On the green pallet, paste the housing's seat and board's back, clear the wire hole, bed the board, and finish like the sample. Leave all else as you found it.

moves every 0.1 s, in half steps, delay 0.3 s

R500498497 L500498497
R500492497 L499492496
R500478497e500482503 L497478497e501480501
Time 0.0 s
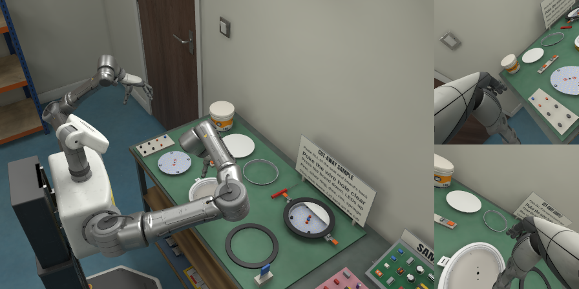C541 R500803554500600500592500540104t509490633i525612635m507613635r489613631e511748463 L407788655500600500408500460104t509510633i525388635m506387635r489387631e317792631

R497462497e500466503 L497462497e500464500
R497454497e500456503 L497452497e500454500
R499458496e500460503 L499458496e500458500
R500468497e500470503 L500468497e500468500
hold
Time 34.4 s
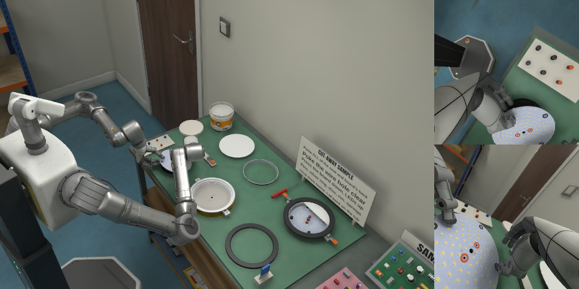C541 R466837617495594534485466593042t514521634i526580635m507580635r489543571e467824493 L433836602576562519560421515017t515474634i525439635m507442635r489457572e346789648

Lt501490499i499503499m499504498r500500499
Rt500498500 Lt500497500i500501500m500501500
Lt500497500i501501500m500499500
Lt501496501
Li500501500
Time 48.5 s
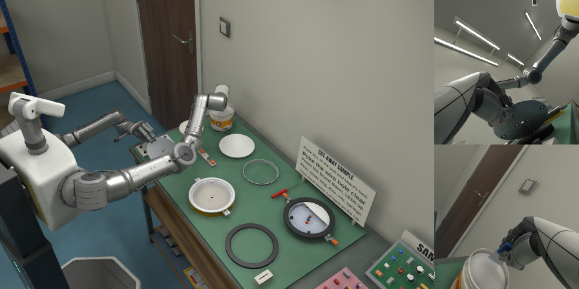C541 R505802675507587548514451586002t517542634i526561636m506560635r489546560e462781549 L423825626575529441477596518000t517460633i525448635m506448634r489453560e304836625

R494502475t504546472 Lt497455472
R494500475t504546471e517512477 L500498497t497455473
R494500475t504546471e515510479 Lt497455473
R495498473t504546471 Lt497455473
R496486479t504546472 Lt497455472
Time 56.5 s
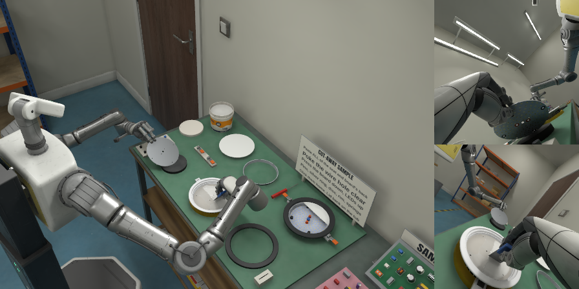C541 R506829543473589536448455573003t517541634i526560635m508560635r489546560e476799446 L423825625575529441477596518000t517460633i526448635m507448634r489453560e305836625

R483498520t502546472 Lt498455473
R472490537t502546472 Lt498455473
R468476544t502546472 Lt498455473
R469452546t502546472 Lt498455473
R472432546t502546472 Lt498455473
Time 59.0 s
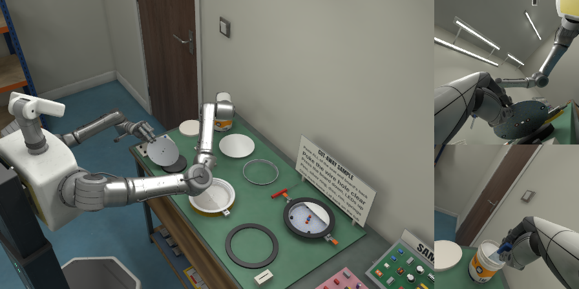C541 R504795652499588547503453588003t517541634i526560635m507560635r489546560e478785525 L423825626575529441477596518000t517460633i526448635m507448634r489453560e304836625

R500498520t502545472 Lt498455473
Rt502546472 Lt498455473
R500500494501502499500t502546472 Lt498455473
R500500494t502546472 Lt498455473
Rt502546472 Lt498455473
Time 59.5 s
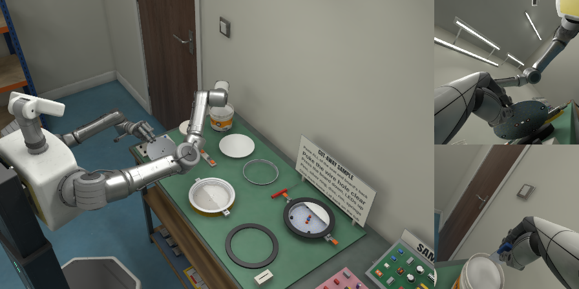C541 R504794671506588548514452587003t517541634i526560635m507560635r489546560e467779545 L423825626575529441477596518000t517460633i526448635m507448634r489453560e304836625

R499500499t502546472 Lt498455473
R500512503499502501500t502546472 Lt498455473
R500526508499504501500t502546472 Lt498455473
R502538513497504503500t502546472 Lt498455473
R500544514499504504500t502546472 Lt498455473
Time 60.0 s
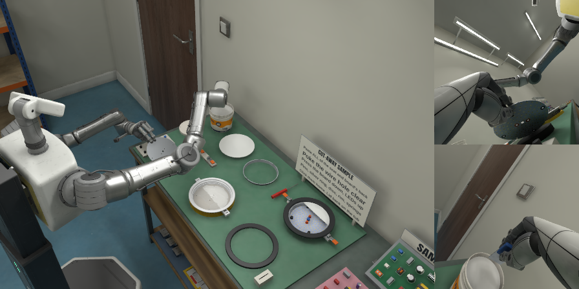C541 R504794671507587548514451586003t517541634i526560635m507560635r489546560e467779545 L423825626575529441477596518000t517460633i526448635m507448634r489453560e304836625

R500536508500504503500t502546472 Lt498455473
R497526497t502546472 Lt498455473
R497512486t502546472 Lt498455473
R497504477t502546472 Lt498455473
R497502475t502546473 Lt498455473
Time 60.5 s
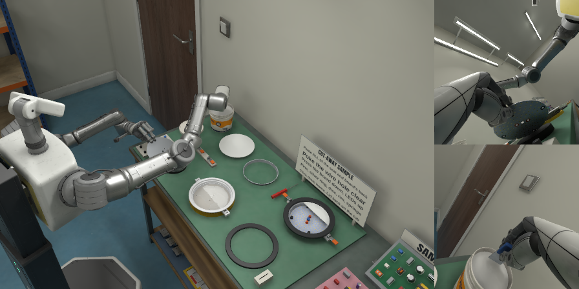C541 R505804675506588547518453586003t517541634i526560635m507560635r489546560e462780550 L423825626575529441477596518000t517460633i526448635m507448634r489453560e304836625

R495502473t502546473e518512476 Lt498455473
R494500475t502546472e517510480 Lt498455473
R494498475t502546472m498479488 Lt498455473
R494486480t502546472 Lt498455473
R497470483t502546472 Lt498455473
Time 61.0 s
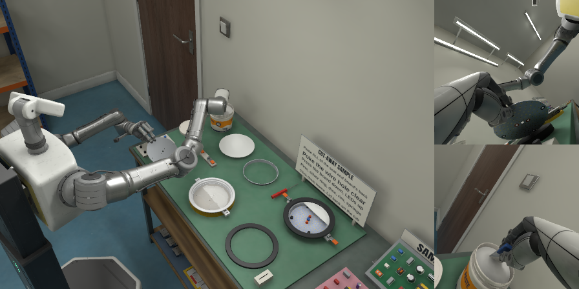C541 R504806671506588547518453586003t517541634i526559635m507560634r489546560e465785545 L423825626575529441477596518000t517460633i526448635m507448634r489453560e304835625

R494448480499496501500t502546472 Lt498455473
R493442465497494500500t502546472 Lt498455473
R489464428499488499500t502546472 Lt498455473
R485498393499480501500t502546472 Lt498455473
R485520370499476501500t502546472 Lt498455473
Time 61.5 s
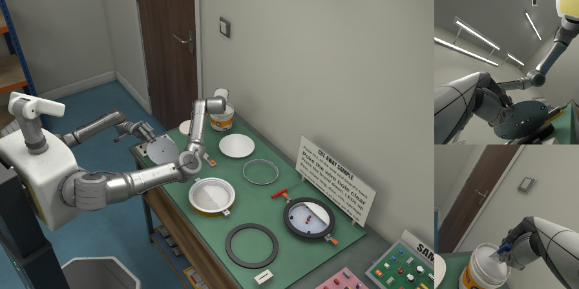C541 R503801667505588547518453587003t517541634i526559635m507560634r489546560e469785539 L423825626575529441477596518000t517460633i526448635m507448634r489453560e304836625

R483524363499474501500t502546472 Lt498455473
R479526362499472501500t502546472 Lt498455473
R477524363497472503500t502546472e530506372 Lt498455473
R479526362496472501500t502546472 Lt498455473
R479524362496472501500t502546472 Lt498455473
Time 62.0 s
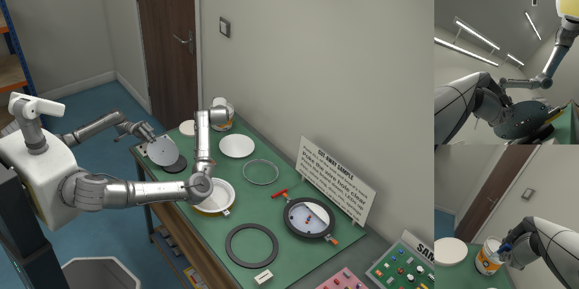C541 R500799640499589546503454589003t517541634i526559635m507560634r489546560e481792513 L423825626575529441477596518000t517460633i526448635m507448634r489453560e304836625

R479526362496472501500t502546472 Lt498455473
R480526363496472501500t502546472 Lt498455473
R480524363497474503500t502546472 Lt498455473
R479524364497474503500t502546472 Lt498455473
R477526363496472501500t502546472 Lt498455473
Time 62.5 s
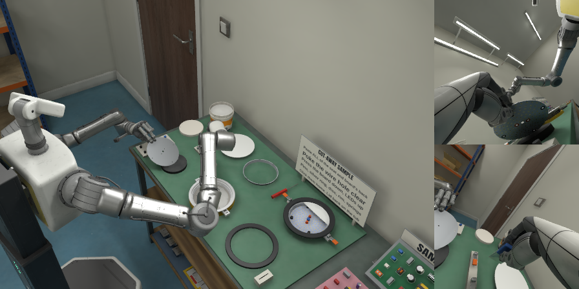C541 R494806604489590543482456588003t517541634i526559635m507560634r489546560e486793478 L423825625575529441477596518000t517460633i526448635m507448634r489453560e304836625

R479524364496472501500t502546472 Lt498455473
R480524369496474501500t502546471 Lt498455473
R480524380497476503500t502546471 Lt498455473
R484530408499480501500t502546472 Lt498455473
R490538439499486501500t502546472 Lt498455473
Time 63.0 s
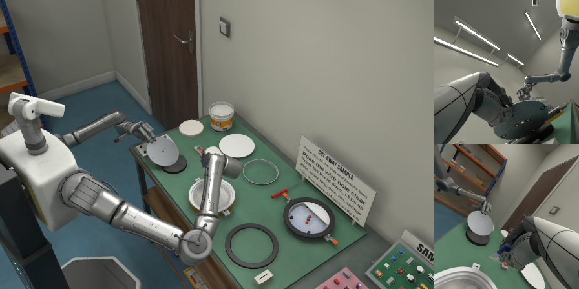C541 R488813568480590538462457582003t517541634i526559635m507560634r489546560e480792449 L423825625575529441477596518000t517460633i526448635m507448634r489453560e304836625

R493546470t502546472 Lt498455473
R494550492t502546472e494518503 Lt498455473
R496542501497498500500t502546472 Lt498455473
R499528499t502546472 Lt498455473
R507514484t502546472 Lt498455473
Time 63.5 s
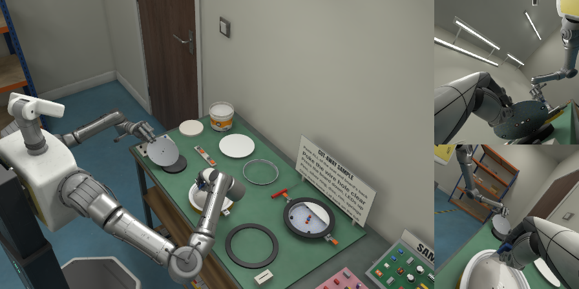C541 R485822547474590534451457576003t517541634i526559635m507560634r489546560e473794436 L424825625575529441477596518000t517460633i526448635m507448634r489453560e305836625

R518502467t502546472 Lt498455473
R532500450t502546472 Lt498455473
R539500440t502546472 Lt498455473
R535500444t502546472 Lt498455473
R524500459t502546472 Lt498455473
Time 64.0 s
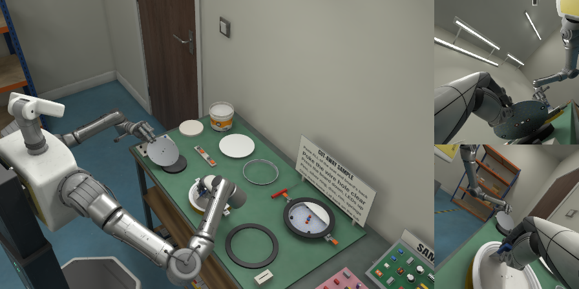C541 R486829544474591533450458576003t517541634i526559635m507560634r489546560e472795435 L423825625575529441477596518000t517460633i526448635m507448634r489453560e305836625

R507500487t502546472 Lt498455473
R489498514t502546472 Lt498455473
R474498538t502546472e509502517 Lt498455473
R464500551t502546472m498480489e510506521 Lt498455473
R460500556t502546472 Lt498455473
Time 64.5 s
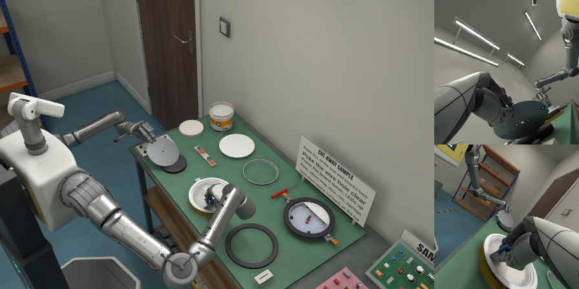C541 R494829533473591533450458576003t517541634i526559635m507560634r489546560e470794431 L423825625575529441477596518000t517460633i526448635m507448634r489453560e305836625

R464500557t502546472 Lt498455473
R484500560t502546472 Lt498455473
R502500561t502546472 Lt498455473
R509500551t502546472 Lt498455473
R509500534t502546472 Lt498455473
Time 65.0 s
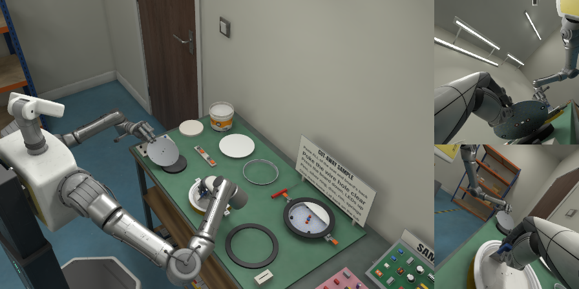C541 R486829545474591532450458576003t517541634i526559635m506560634r489546560e472796436 L424825625575529441477596518000t517460633i526448635m507448634r489453560e305835625

R511500506t502546472 Lt498455473
R517500480t502546472 Lt498455473
R528500457t502546472 Lt498455473
R536500443t502546472 Lt498455473
R540500436t502546472e495482473 Lt498455473
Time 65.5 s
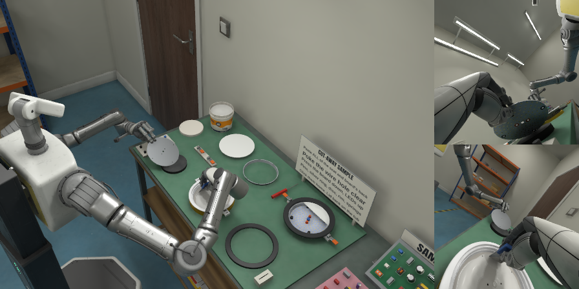C541 R488829556473591532450458576003t517541634i526559635m506560634r489546560e476799446 L424825625575529441477596518000t517460633i526448635m507448634r489453560e305835625

R540500436t502546472e496482476 Lt498455473
R540498436t502546472e496484479 Lt498455473
R539498437t501546472e496484482 Lt498455473
R531498449t501546472 Lt498455473
R522500463t501546472 Lt498455473
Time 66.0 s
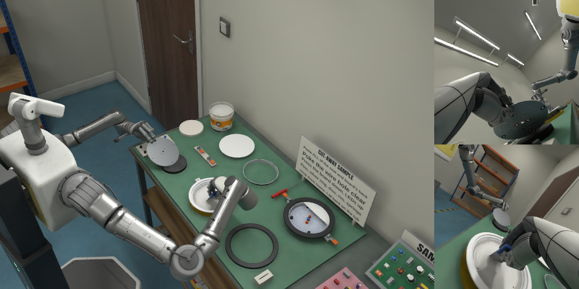C541 R498829542474591533450458576003t517541634i526559635m506560634r489546560e474796439 L423825625575529441477596518000t517460633i526448635m507448634r489453560e304836625

R510500482t501546472 Lt498455473
R503498494t501546472 Lt498455473
Rt501546472 Lt498455473
Rt501546472 Lt498455473
R496500501t501546472 Lt498455473
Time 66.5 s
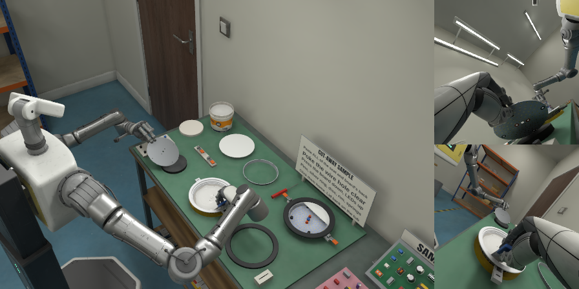C541 R505829531474591533450458576003t517541634i526559635m506560634r489546560e473793435 L424825625575529441477596518000t517460633i526448635m507448634r489453560e305836625

R487500513t501546472 Lt498455473
R479500527t501546472 Lt498455473
R468500544t501546472 Lt498455473
R460500556t501546472 Lt498455473i492524486
R455500563t501546472 Lt498455473
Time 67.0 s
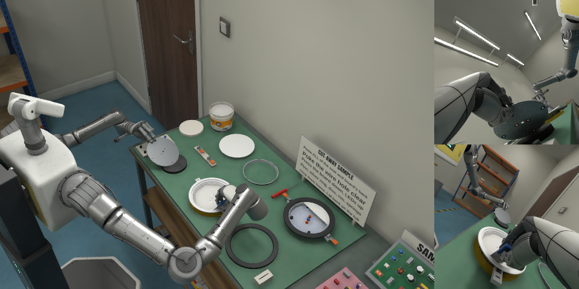C541 R504829532474591533450458576003t517541634i526559635m506560634r489546560e473793436 L424825625575529441477596518000t517460633i526448635m507448634r489453560e305835625

R454500564t501546472e507514527 Lt498455473
R454500564t501546472e509512528 Lt498455473
R454500561t501546472e507514530 Lt498455473
R462500550t501546472e505518527 Lt498455473
R472500534t501546472e503512520 Lt498455473
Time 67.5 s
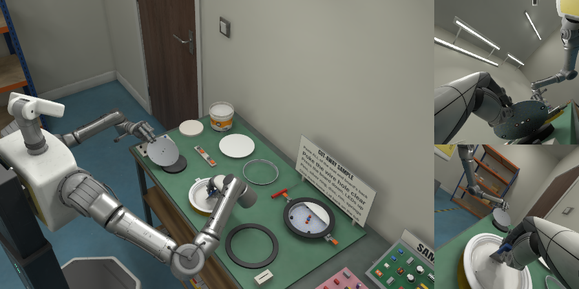C541 R494829547474591532450459576003t517541634i526559635m506560634r489546560e475796441 L424825625575529441477596518000t517460633i525448635m507448634r489453560e305835625

R492500509t501546472e500506506 Lt498455473
R510500482t501546472e499498493 Lt498455473
R525500457t501546472e494492480 Lt498455473
R535500442t501546472e493490476 Lt498455473
R540500436t501546472e493488476 Lt498455473
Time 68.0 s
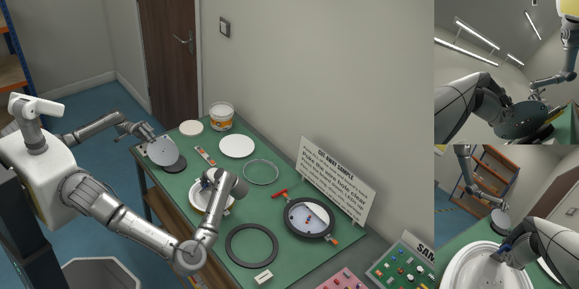C541 R489829555474591532450458576003t517541634i526559635m506560634r489546560e476798445 L423825625575529441477596518000t517460633i525448635m507448634r489453560e305835625

R539500437t501546472e496488479 Lt498455473
R540498439t501546472i493473485e496486482 Lt498455473
R539498440t501546472e497488486 Lt498455473
R531498452t501546472e498490490 Lt498455473
R522500466t501547472e500496497 Lt498455473
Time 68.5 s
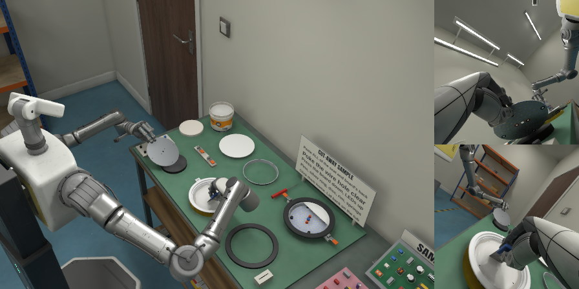C541 R499829540474591533450458576003t517541634i526559635m506560634r489546560e474795439 L423825625575529441477596518000t517460633i525448635m507448634r489453560e305836625

R524500490t501547472e507496513 Lt498455473
R526498511t500547472e514504531 Lt498455473
R524498527t500547471e517510542 Lt498455473
R517500537t500547471e516512544 Lt498455473
R492500548t500547471e512508534 Lt498455473
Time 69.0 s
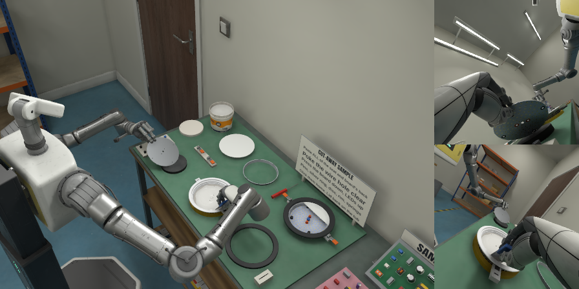C541 R507829532474591533450458576003t517540634i526559635m506560634r489546560e474793437 L423825625575529441477596518000t517460633i525448635m507448634r489453560e305835625

R468500555t500547471 Lt498455473
R454500561t500547472 Lt498455473
R453500563t500547472 Lt498455473
R454500564t500547472 Lt498455473
R455500563t500547472 Lt498455473
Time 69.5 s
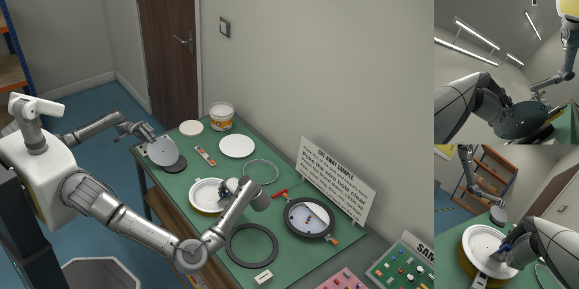C541 R506829543473591532450458576003t517540634i526559635m506560634r489546560e477795445 L424825625575529441477596518000t517460633i525448635m507448634r489453560e305835625

R461500551t500547472 Lt498455473
R471498536t500547472m499481490 Lt498455473
R483484517t500547472e506494508 Lt498455473
R494466503t500547472 Lt498455473
R503440497501502499500t500546472m499480489 Lt498455473
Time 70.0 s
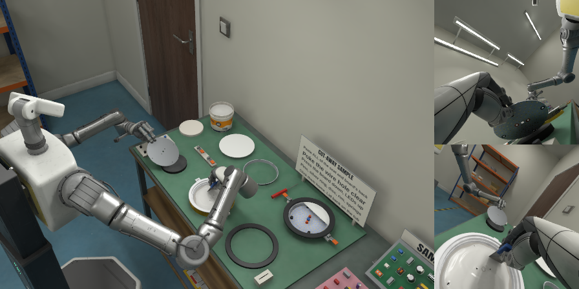C541 R496829558474591532450459576003t517540634i526559635m506560634r489546560e478799452 L424825625575529441477596518000t517460633i525448635m507448634r489453560e305835625

R506422506501504499500t500546472 Lt498455473
R506426542501510501500t500546472 Lt498455473
R505440583501518501500t500546472 Lt498455473
R507452613501524501500t500546472 Lt498455473
R505454626503526500500t500546472e522488583 Lt498455473
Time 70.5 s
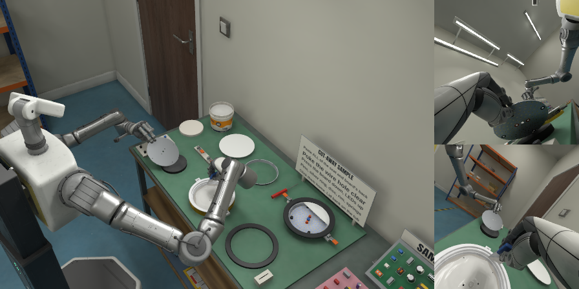C541 R497816561475591533452459577003t517541634i526559635m507560635r489546560e480794452 L424825625575529441477596518000t517460633i525448635m507448634r489453560e304835625

R503458629504526499500t500546472 Lt498455473
R503460629504528499500t500546472 Lt498455473
R506462631504528499500t500546472 Lt498455473
R504466633503528497500t500546472 Lt498455473
R504472633503528497500t500546472 Lt498455473
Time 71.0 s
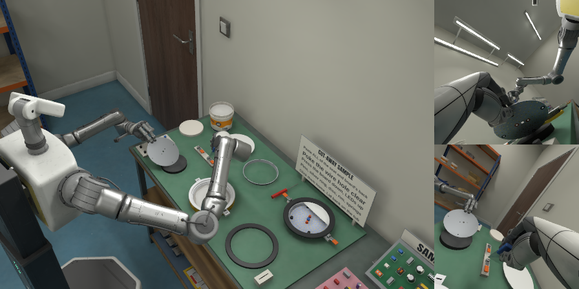C541 R499804592481590539469457585003t517541634i526559635m507560635r489546560e486790471 L424825625575529441477596518000t517460633i525448635m507448634r489453560e305836625

R503476634504528499500t500546472 Lt498455473
R503480634504530499500t500546472 Lt498455473
R504484636504530499500t500546472 Lt498455473
R504488636503528497500t500546472 Lt498455473
R504492633503528497500t500546472 Lt498455473
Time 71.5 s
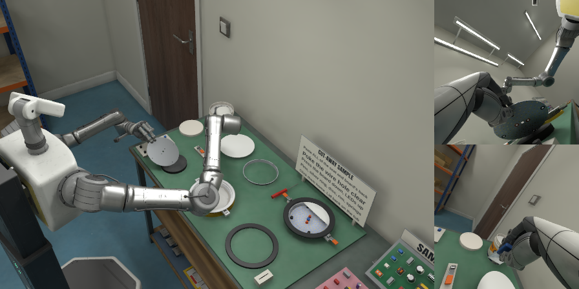C541 R502797627491590543491456589003t517541634i526559635m507560635r489546560e486787499 L424825625575529441477596518000t517460633i525448635m507448634r489453560e304836625

R503492626504528496500t500546472 Lt498455473
R502494609504526496500t500546472 Lt498455473
R501494579503518497500t500546472 Lt498455473
R500496548503512497500t500546472 Lt498455473
R502498518t500546472 Lt498455473
